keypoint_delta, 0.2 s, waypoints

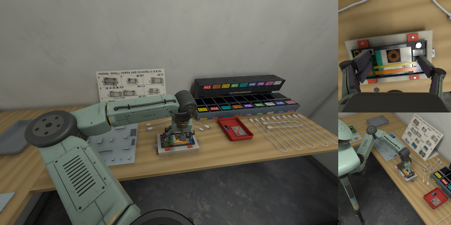R 50 471 398, -2 98 21, 100 2 1, 104. Base. Camera 518, 0 62 79, 100 0 0

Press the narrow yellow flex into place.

R501500500502498501493500498 B500500500
